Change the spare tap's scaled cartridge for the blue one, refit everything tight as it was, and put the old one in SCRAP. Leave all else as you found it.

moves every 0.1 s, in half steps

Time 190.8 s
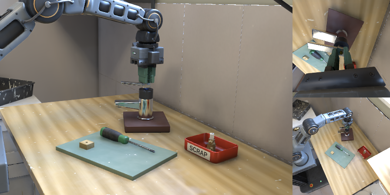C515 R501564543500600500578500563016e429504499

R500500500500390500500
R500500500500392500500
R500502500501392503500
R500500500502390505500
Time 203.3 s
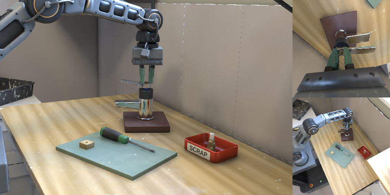C515 R500564543499600500402499480017e429504499

R500500500500398500500
R500500500502400501500
R500500500502400501500
R501500498500400500500
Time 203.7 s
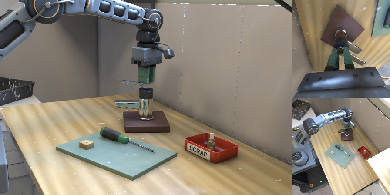C515 R501564543499600500444500417017e429504499

R501500498501398503500
R500502500502398505500
R500502500503400504500
R500502500503406504483
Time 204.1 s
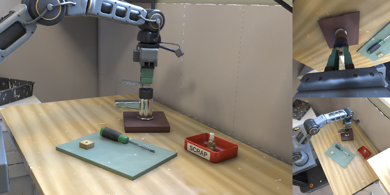C515 R500564543496600500517500402017e430505499

R500500500503442504500
hold
R500500500500498500500
hold
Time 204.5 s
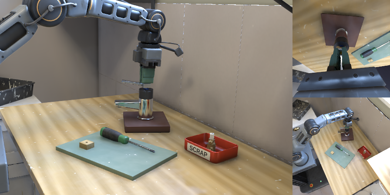C515 R500564543495600500534501406008e431506500

hold
R500500500500508500500
R500500500498544499500
R500500500496582500500
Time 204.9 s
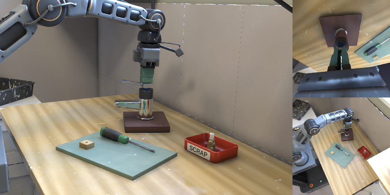C515 R501564543495600500520501402007e431506500

R500500500496600500500
R500502500496604500500
R500502500496606500500
R501502498496606500500
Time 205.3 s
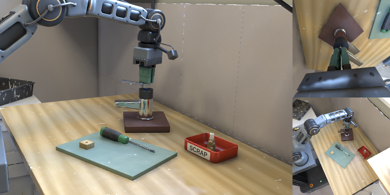C515 R500564543495600500438497422007e431506500

R501502498494604499500
R501502498493604501500
R500502500495604502500
R500502500496606500500
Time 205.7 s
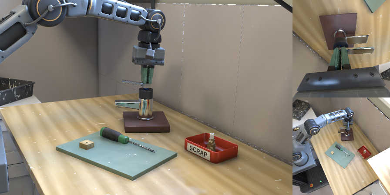C515 R500564543495600500401495489006e431506500

R500502500494604499500
R500502500496600500500
R500502500496586500500
R500502500497570501500
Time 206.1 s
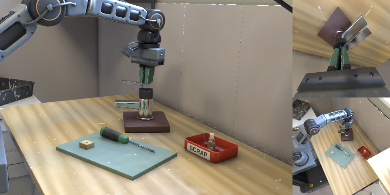C515 R500564543496600500416496555007e430506499

R502502501497550501500
R500502500497534501500
R501502498499518502500
hold
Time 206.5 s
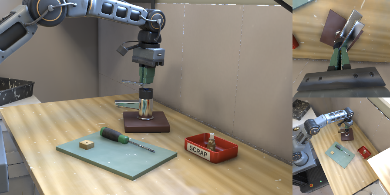C515 R500564543495600500430497571007e431506500

hold
R500502500500500500510
hold
hold
hold
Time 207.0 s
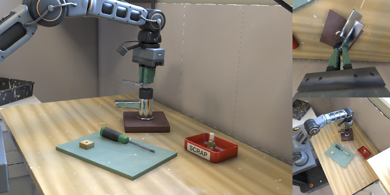C515 R500565543495600500430497572015e431506500

hold
hold
R501500498501500498520
R501494498501500494500
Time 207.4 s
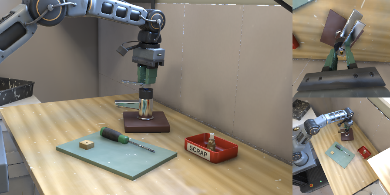C515 R501564543496600500431497572030e430506499

R499488502500500491500
R499490502
hold
R501500498501500498500
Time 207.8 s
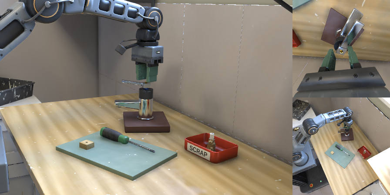C515 R501563543499600500430500572037e429504499

R500500500
hold
R500498500
R500480500500498500500
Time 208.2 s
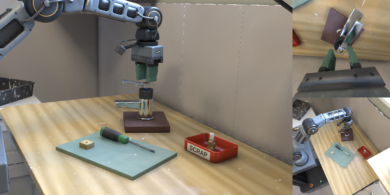C515 R500562543500600500430500572037e428503499

R496462498501492498520
R486456491503470493500
R473456482506446487500
R465458476506428483500
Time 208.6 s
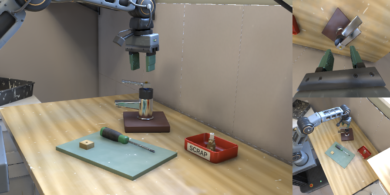C515 R496553540507600504412504548052e423497495

R461460475503420479500
R463460475500420478500
R464464478498426477500
R475474483497444483500
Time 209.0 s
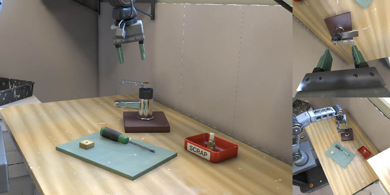C515 R488545535519597512402520493057e409485486

R483482490498464490500
R494492495500484496500
hold
R500500500500500500500
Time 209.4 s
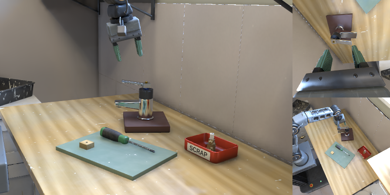C515 R487543534521597514404523482057e405483484

hold
hold
hold
hold
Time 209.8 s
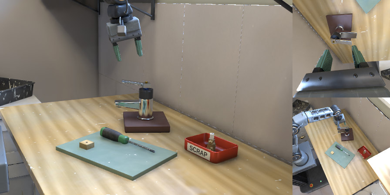C515 R487543534521597513404523482057e405483484

hold
hold
hold
hold
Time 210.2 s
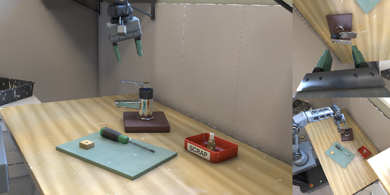C515 R487543534521597513404523482057e405483484

done
